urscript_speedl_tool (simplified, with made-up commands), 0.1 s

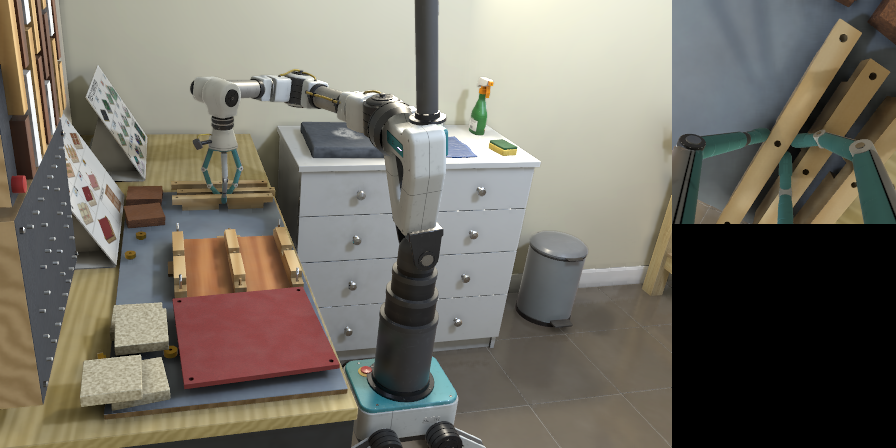R -269 739 1699, 0 100 0, -24 0 97, 22, tips 0 -25 199, 10 9 198, -11 8 197. Base. Camera 784, 3 43 90, 100 -7 0

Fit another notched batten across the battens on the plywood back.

speedl(in_tool([0.004, 0.003, -0.004, 0.00, 0.00, 0.00]), a=5)
rq_move(245)
set_thumb([0.000, 0.007, -0.012])
set_index([0.012, -0.003, 0.001])
set_middle([-0.012, -0.004, 0.000])
set_base([0.000, 0.000, 0.00])
